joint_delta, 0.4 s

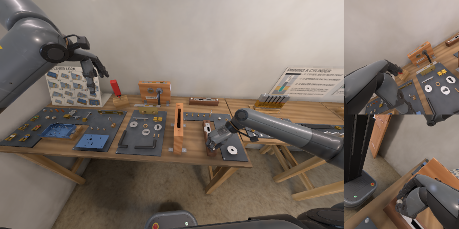R joints 20 81 -35 118 113 -64 -70, 416 -247 58, -4 3 -100, -13 99 3, 8, tips 17 32 123, 24 57 125, 6 55 125, -13 42 60. L joints 50 73 -18 123 70 -96 50, 554 247 389, 0 0 -100, -100 0 0, 96, tips 17 13 122, 29 -106 123, 6 -107 125, -18 -107 121. Torso joints 705. Base. Camera 131 -6 613, 70 -5 -71, -7 -100 0

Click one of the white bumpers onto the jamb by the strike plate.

R500497498498497501499492t501505499i500496499m500499500r500500500 B500500500
